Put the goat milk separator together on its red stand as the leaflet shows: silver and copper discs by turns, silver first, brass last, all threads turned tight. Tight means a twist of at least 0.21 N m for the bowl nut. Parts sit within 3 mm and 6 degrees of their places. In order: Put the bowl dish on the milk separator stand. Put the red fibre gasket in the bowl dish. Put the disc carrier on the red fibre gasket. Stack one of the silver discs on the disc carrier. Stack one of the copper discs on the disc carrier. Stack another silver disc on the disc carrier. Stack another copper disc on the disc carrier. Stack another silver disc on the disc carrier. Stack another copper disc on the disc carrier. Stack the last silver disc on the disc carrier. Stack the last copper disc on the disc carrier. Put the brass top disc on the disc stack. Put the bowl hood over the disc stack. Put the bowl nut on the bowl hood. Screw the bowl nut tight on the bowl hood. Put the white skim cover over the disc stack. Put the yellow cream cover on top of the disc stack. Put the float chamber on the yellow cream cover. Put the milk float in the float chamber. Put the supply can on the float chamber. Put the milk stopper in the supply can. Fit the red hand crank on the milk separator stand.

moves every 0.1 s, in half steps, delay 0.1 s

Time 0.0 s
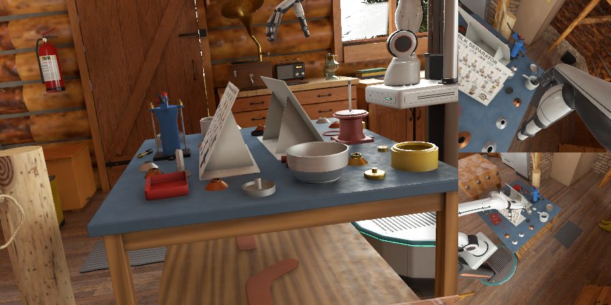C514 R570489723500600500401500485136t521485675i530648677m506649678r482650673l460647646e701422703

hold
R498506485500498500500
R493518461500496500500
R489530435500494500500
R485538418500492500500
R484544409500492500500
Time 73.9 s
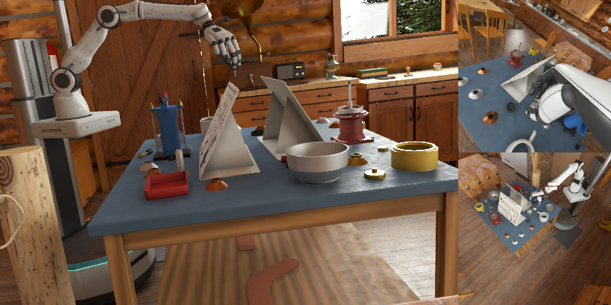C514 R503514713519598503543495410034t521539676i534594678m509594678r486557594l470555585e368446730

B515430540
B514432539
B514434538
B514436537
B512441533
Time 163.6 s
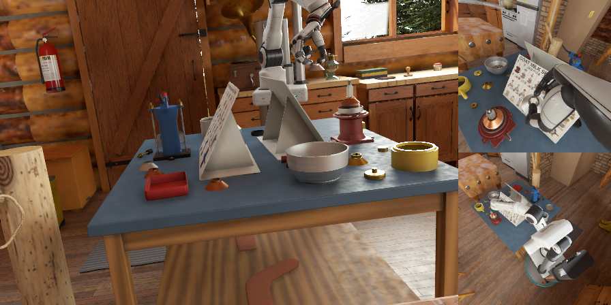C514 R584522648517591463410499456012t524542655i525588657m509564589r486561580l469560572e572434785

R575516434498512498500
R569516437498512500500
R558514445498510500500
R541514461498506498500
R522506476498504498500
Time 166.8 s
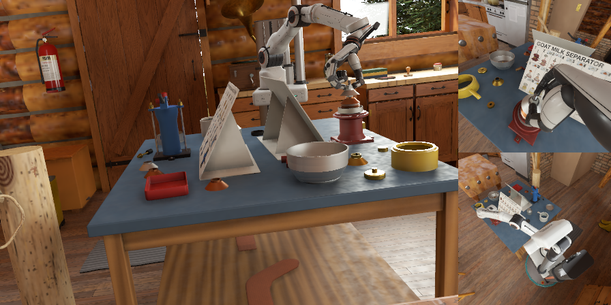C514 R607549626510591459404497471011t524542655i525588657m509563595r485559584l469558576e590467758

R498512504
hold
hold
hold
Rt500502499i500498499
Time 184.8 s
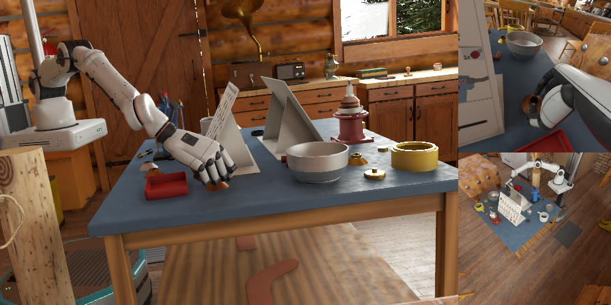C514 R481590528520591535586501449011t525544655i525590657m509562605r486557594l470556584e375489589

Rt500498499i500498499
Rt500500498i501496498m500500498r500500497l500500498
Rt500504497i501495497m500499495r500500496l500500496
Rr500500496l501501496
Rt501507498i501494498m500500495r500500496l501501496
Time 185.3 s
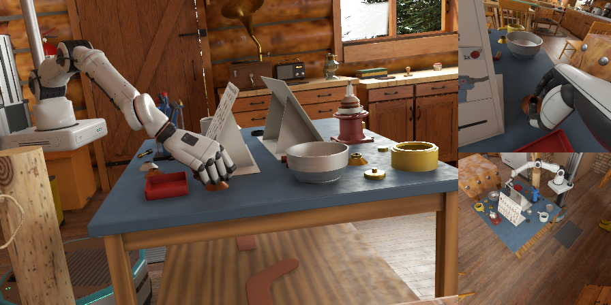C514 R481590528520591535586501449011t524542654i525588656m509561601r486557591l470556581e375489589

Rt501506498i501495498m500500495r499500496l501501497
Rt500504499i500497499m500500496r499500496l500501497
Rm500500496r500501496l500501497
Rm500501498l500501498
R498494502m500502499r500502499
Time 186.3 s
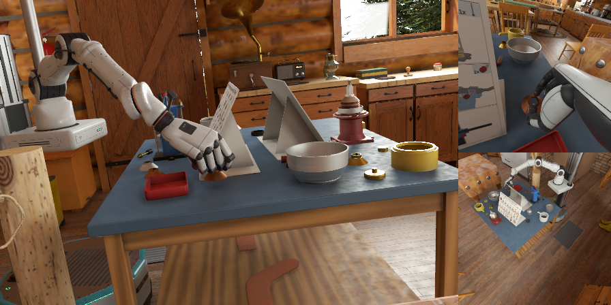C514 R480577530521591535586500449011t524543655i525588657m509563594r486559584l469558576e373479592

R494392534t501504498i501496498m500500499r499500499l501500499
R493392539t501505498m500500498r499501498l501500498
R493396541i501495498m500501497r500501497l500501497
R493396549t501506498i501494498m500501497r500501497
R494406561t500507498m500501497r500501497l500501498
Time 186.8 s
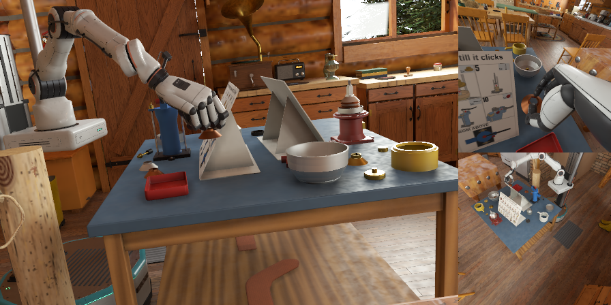C514 R479549540521591535586500449012t525543655i525588657m509564591r486560581l469559574e368458602

R495416577
R496432588500496502500i501494497r500501499
R501446598m500500499
R503452604
R507456606502498502500
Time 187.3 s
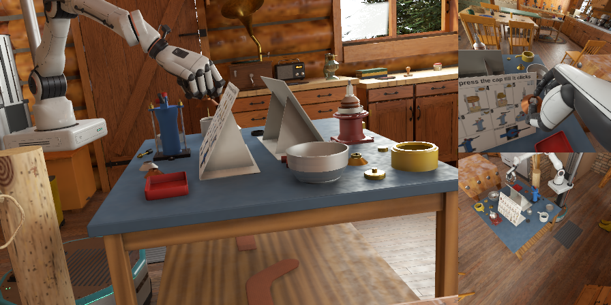C514 R479531564520592534586500450012t524543655i525588657m509564589r486561580l469559572e361441618

R513458605
R519460605
R523460601
R527458600502496500500
R531460598
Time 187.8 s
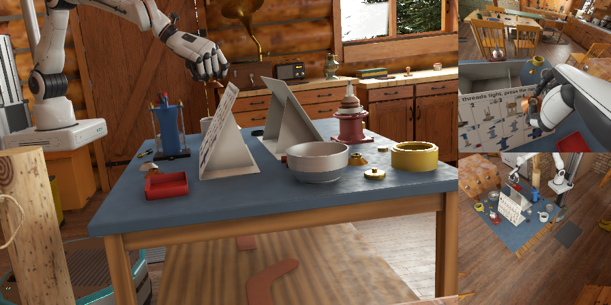C514 R485520592520591535587500451012t524543655i525588657m509564589r486561580l469559572e356433632

R535464598
R541468597500498500500
R547476595
R552484593502498500500
R558490592
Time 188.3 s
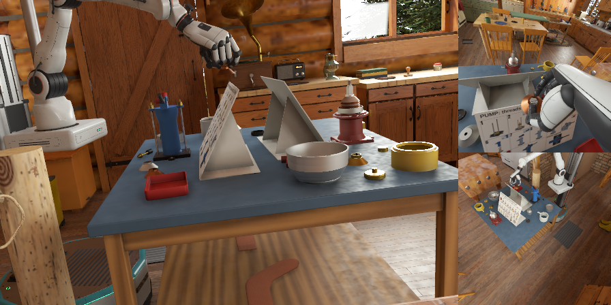C514 R498513618519591536588501452012t524543655i525588657m509564589r486561580l469559572e360432640

R562494588500498498500
R566492586
R572492581
R575494577502498498500
R579494575
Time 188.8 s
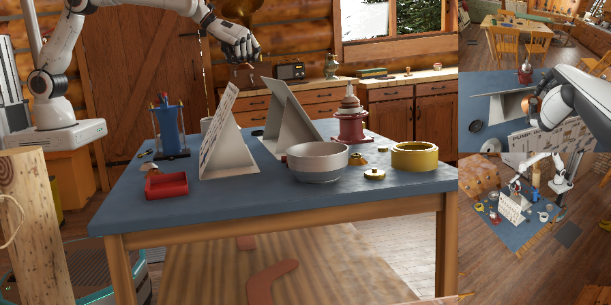C514 R516512639518592536588501453012t524543655i525588657m509564589r486561580l469559572e370438645

R579492571
R579492567
R568494558
R555496546
R530494524
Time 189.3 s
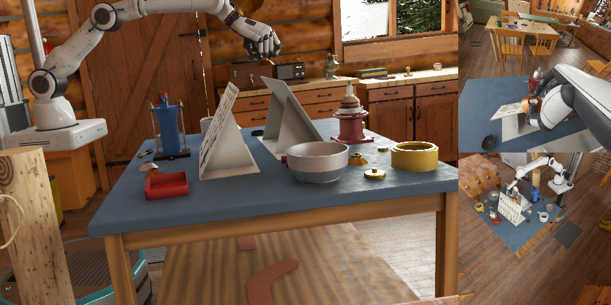C514 R538511658518592536589501454012t524543655i525588657m509564589r486561580l469559572e391459651

R508496505
hold
R498496498t501505498i500496498
Rt501503499i500497499m500499502r500500501l501499501
Rm500499503r500499502l501499502
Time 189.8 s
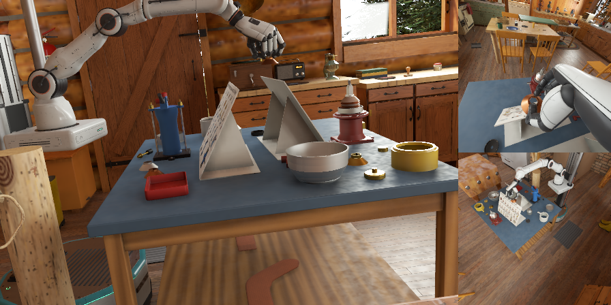C514 R539511659519591536589500454012t525543655i525588657m509564589r486561580l469559572e392460652

Rm500499504r500499503l501499503
hold
R496498496
R496498494
Rm500500502r500500501l501499501
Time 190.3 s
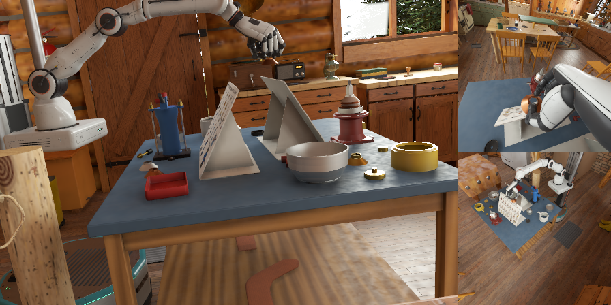C514 R539511659519591536589500454011t525543655i525588657m509563593r486560583l469558575e392460651

hold
hold
B499501499
B496506497
B492513493
B487520489
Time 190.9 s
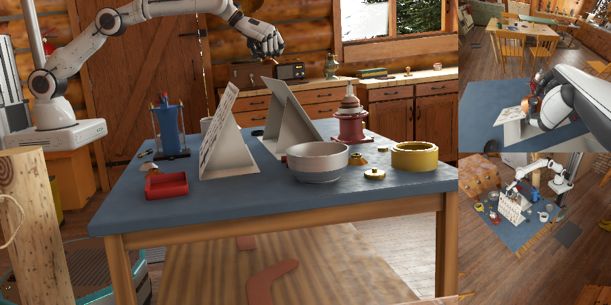C514 R538511658519591536588501453011t525543655i525588657m509563595r486560584l470557576e391460653

B482526485
B478533481
B475539478
B472544475
B469549473
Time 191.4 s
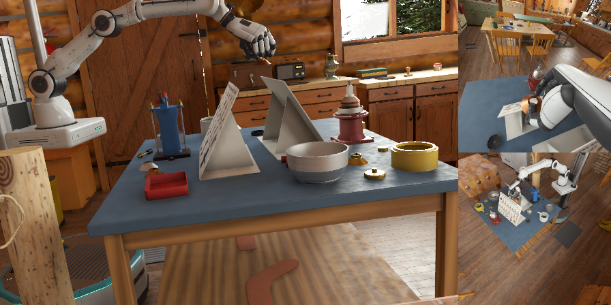C514 R530511661521591535585500447011t525543655i525588657m509563595r486560584l470557576e381460667

B466553471
B465555469
B463557467
B463558467
B463558467
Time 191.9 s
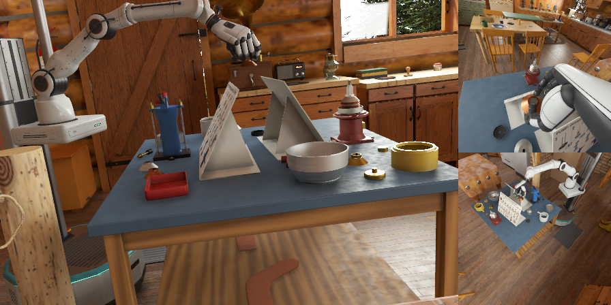C514 R517511667525591533579500438011t525543655i525588657m509563595r486560584l470557576e371460687

B464557468
B464556469
B465555469
Rt500503498 B468551471
B470547474
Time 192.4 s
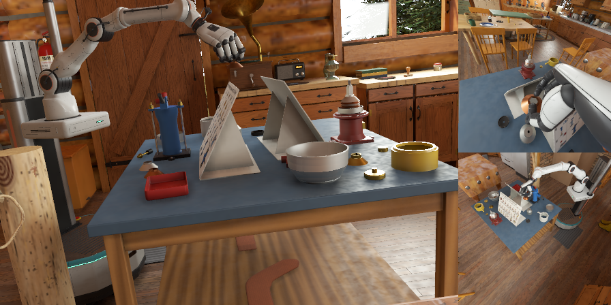C514 R502511677529591529570500428011t525543655i525588657m509563595r486560584l470557576e359460717

B472542476
Rt500503499 B476536479
B480531482
B485524487
B489517491
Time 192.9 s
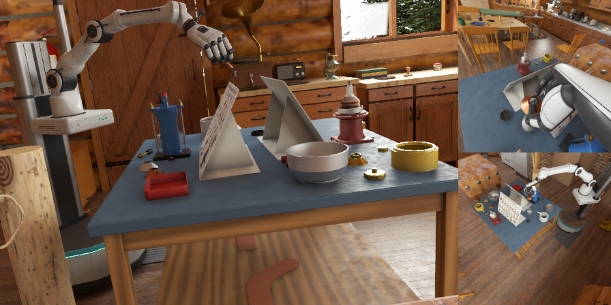C514 R494511683531591526564500423011t525543655i525588657m509563595r486560584l470557576e355460734

B493510494
hold
B501503498
B503507496
B504513493
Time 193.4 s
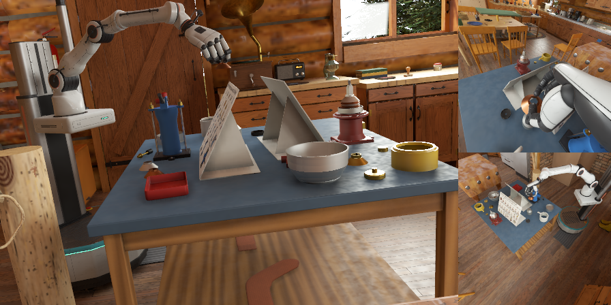C514 R492511684532591526562500422011t525543655i525588657m509563595r486560584l470557576e355460736

B505519490
B506523487
B508527484
B509532482
B511536480
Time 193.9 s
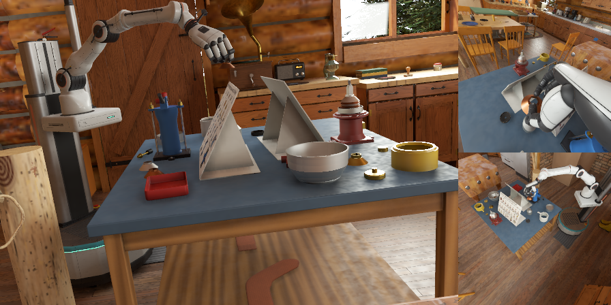C514 R497511681533591524559500419011t525543655i525588657m509563595r486560584l470557576e364460742

B512540477
B513544475
B514548473
B516552470
B517554469
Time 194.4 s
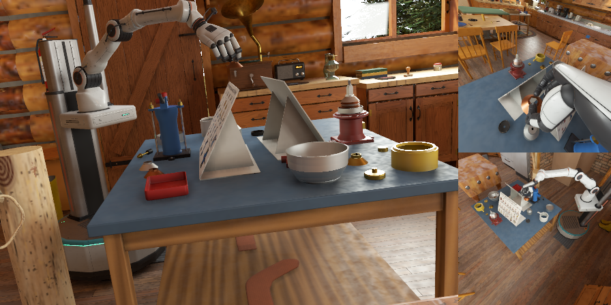C514 R507511677535591521551500414011t525543655i525588657m509563595r486560584l470557576e380460749

B518558467
B518560465
B519563464
B520564463
B521567461
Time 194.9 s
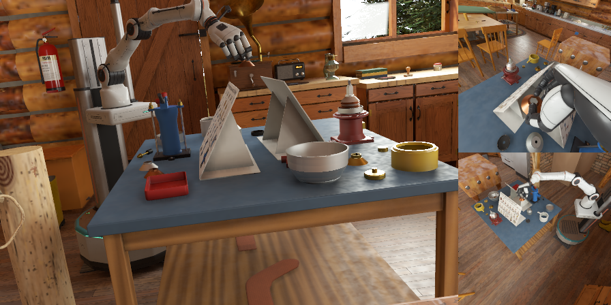C514 R519511669538591516539500408011t525543655i525588657m509563595r486560584l470557576e403460757

B521569461
Ri501496498 B521569461
B522571459
B522570460
B522571459
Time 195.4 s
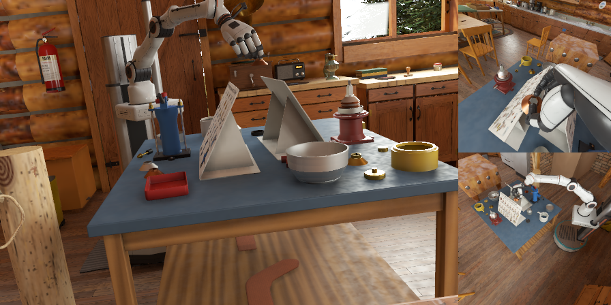C514 R530511659539591511526500403011t525543655i525588657m509563595r486560584l470557576e425460762

B522571459
B522569461
B522569461
Rm500500499 B521569461
B520565462
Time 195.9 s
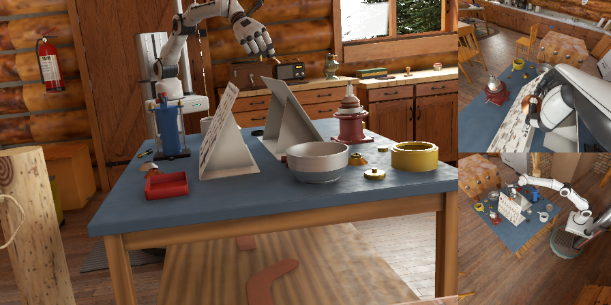C514 R541511645541591505511500401011t525543655i525588657m509563595r486560584l470557576e453460764

B520563463
B519561465
Rm500500501 B518560466
B517556468
B516553470
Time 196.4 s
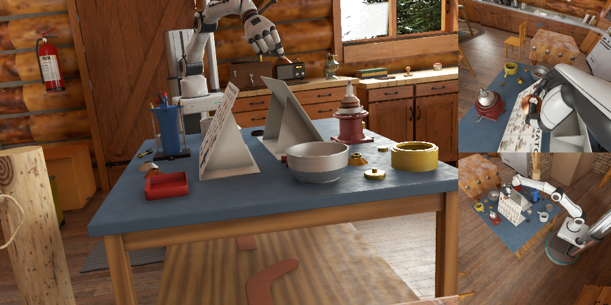C514 R549511631541591499496500400011t525543655i525588657m509563595r486560584l470557576e483460761

B515549472
B514546473
B512543476
B511539478
Rm500500499 B510534480
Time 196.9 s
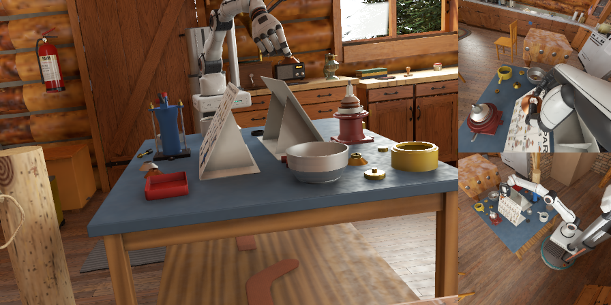C514 R554511622541591495486500401011t525543655i525588657m509563595r486560584l470557576e497460758

B509529483
B507525486
B506521488
B504516491
B503511494
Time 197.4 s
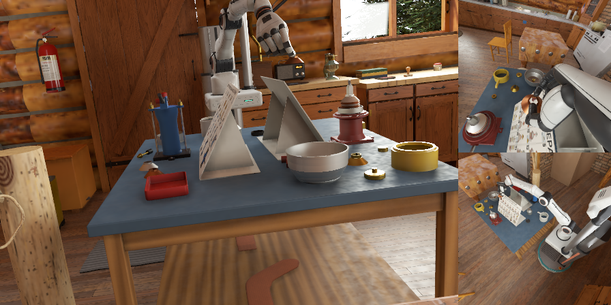C514 R556511615540591492480500402011t525543655i525588657m509563594r486560584l470557576e509460754

B502506497
hold
hold
hold
hold
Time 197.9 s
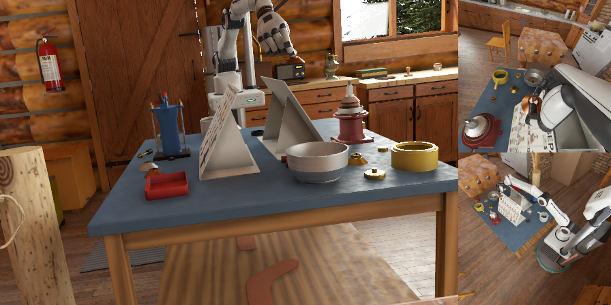C514 R556511614540591492479500402011t525543655i525588657m509563594r486560584l470557576e510460754

R523506509
R548512514
R573520521
R583524523
R588526526
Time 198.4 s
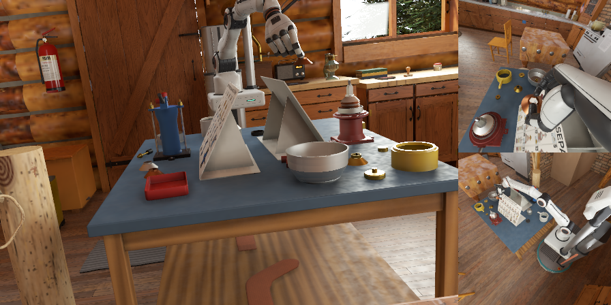C514 R568515617540591492479500402011t525543655i525588657m509563594r486560584l470557576e516461755

R587524526
R589524524498498500500
R589526524
R585530524
R583528523
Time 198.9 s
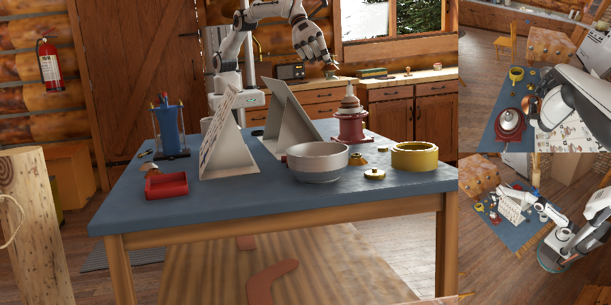C514 R591522622540591492480500402011t525543655i525588657m509563594r486560584l470557576e525464756

R563524519
R542518513t501504499r499500499l500501499
R521510508i501495498m500500498r499500498l500501498
R509504506t500503499i500497498l500501499
Rt500503499m499500500r500501500l501500500
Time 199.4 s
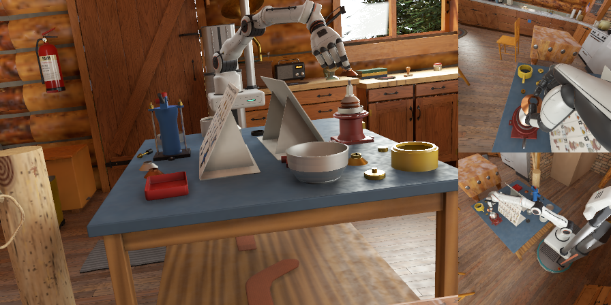C514 R606529626540591492480500402011t525542655i525588657m509563593r486559583l469558575e533471756

R500498502m500500501r500500501l501500501
Rm500500502
hold
hold
R498522502500496498500
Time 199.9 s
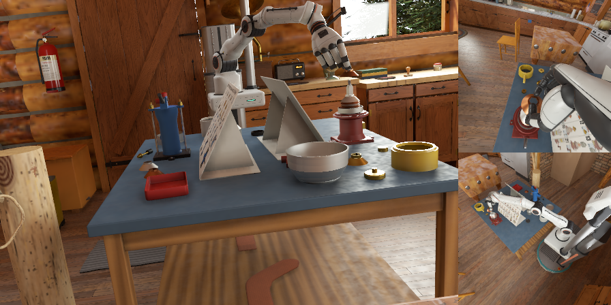C514 R607529626540591492480500402012t525542655i525588656m509563594r486560584l469558576e533471756

R498548500502494498500
R498558500r500500501
R498548500500500498500
R498542502t501504499i501496499m500500499r500500499
R496540501t500503499i500497499r500500499
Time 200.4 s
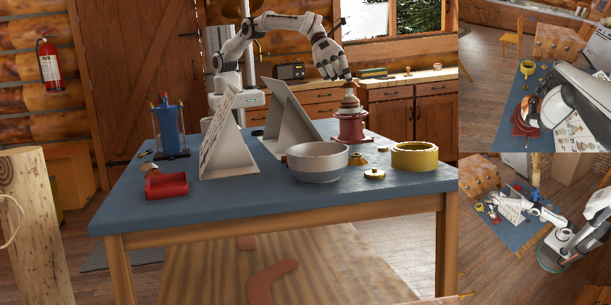C514 R607541626541591494482501402012t525542655i525588656m509563595r486560584l469558576e533474754

R498536502
R497532504m500500501r500500501
R497518504
hold
R498496502
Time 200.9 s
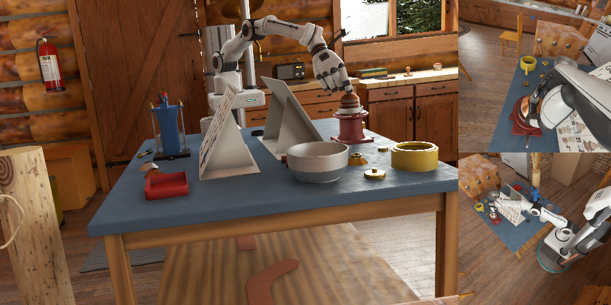C514 R607550626541591494482501402011t525542655i525588657m509563595r486560584l469558576e533475754

hold
Ri500498499
Rt500501500i500499500
Rt500499500i500501500
Rt500498500
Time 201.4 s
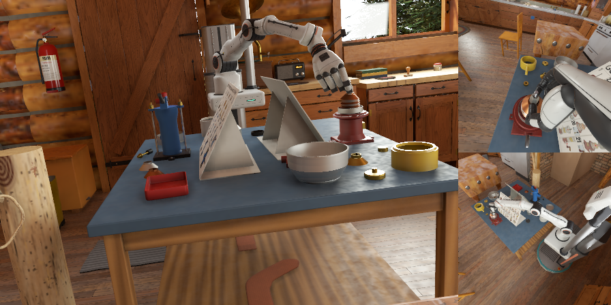C514 R607550626541591494482501402012t525542655i525588657m509563595r486560584l469558576e533476754

Rt500497500i500503500
Rt500499500i500504500m500499504r500500503l500498503
Rm500499507l500498505
Rm500499508r500500503l501499506
Rr500500503l501499504
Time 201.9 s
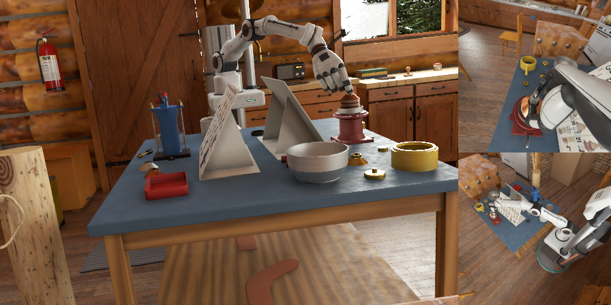C514 R607550626541591494482501402015t524540655i525592657m509562601r486560587l469556580e533476754

Rm500500503l500500503
Rr499500503l500500502
Rr500499502
Rr500499502
R498494502m500500501
R498474502r500499502
R498448502
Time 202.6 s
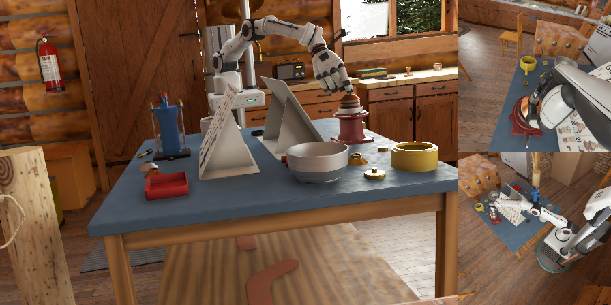C514 R607549626541591494482501402015t524541655i525592657m509561605r486558592l469556584e533475754

R495420503r500499501
R487410503t499499500i499501500
R452426496
R416456491500502500500
R396474489
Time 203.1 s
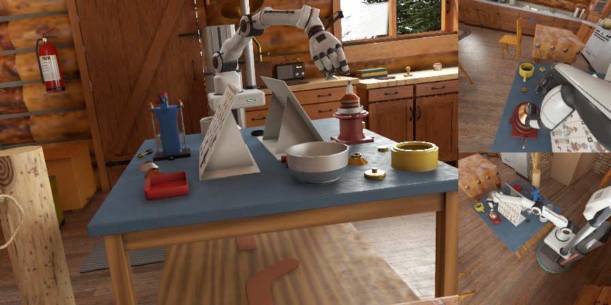C514 R600530625541591493482501402016t524540655i524593657m509561605r486557594l469556584e528466756

R396476489500502500500
R394478488
R396480489502502500500
R396478489502504500500
R394478488
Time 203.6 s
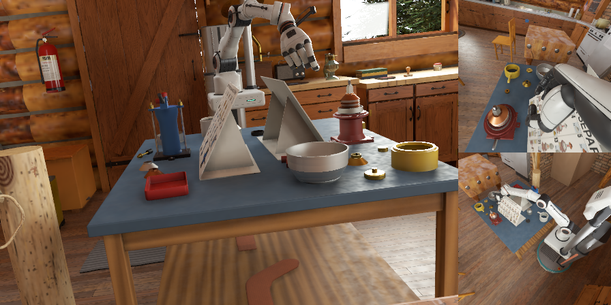C514 R575525622541591492480501402016t524540655i524593657m509561605r486557594l469556584e517457758

R394478488500502502500
R394480488500504502500
R396482489
R394486488502502500500
R392490488502502500500
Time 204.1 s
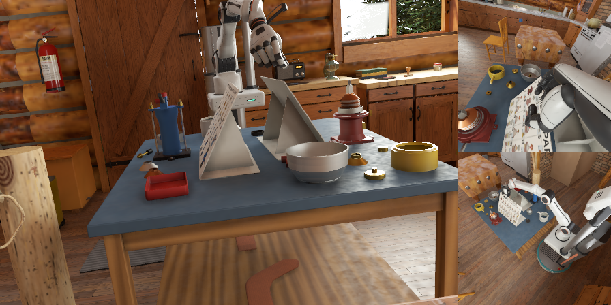C514 R546520618540591491477500403016t524540655i524593657m509561605r486557594l469556584e506452759

R394496488500504500500
R394498488
R392498488500502502500
R392498488500504502500
R394498488
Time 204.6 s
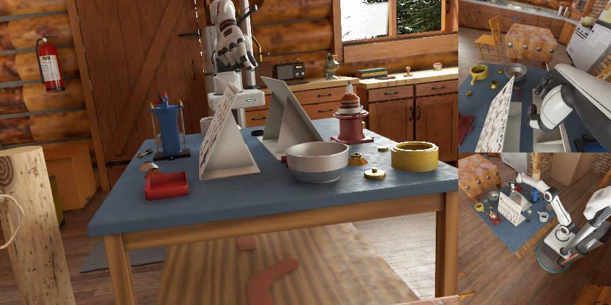C514 R517519615540591490475501403016t524540655i524593657m509561605r486557594l469556584e494452758

R394500488500504500500
R396504489
R394504488
R400504490500504500500
R414504490
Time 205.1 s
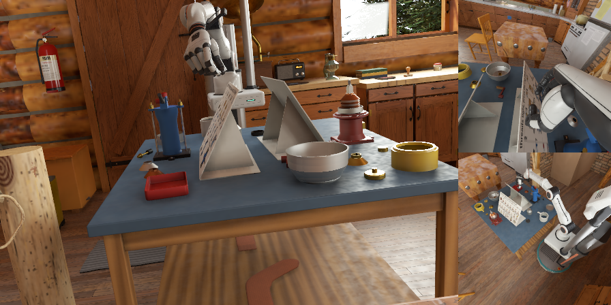C514 R485520611540591489472501404016t524540655i524593657m509561605r486557594l469556584e481461753

R434504495
R464502499
R490498500498502502500
hold
hold
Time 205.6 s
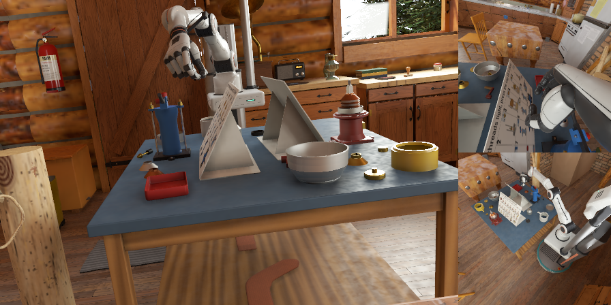C514 R473521609540591489471501404016t524540655i524593657m509561605r486557594l469556584e477464751

hold
hold
hold
R504496503
hold
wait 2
